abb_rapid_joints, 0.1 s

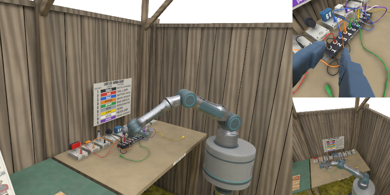R joints -49 58 64 -56 79 -33, 624 374 982, 52 -64 -57, -85 -39 -35, 34. Torso joints 188. Base. Camera -178 1619 1619, 47 -85 -23, -87 -49 5
MoveAbsJ [-48.9,58.3,64.3,-55.9,79.1,-32.7], vmax, fine, tool0;
g_MoveTo 33.8;
Set_torso [188.3];
Set_base [0.0,0.0,0.0];

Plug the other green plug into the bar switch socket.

MoveAbsJ [-51.1,61.0,64.2,-60.5,78.8,-37.3], vmax, fine, tool0;
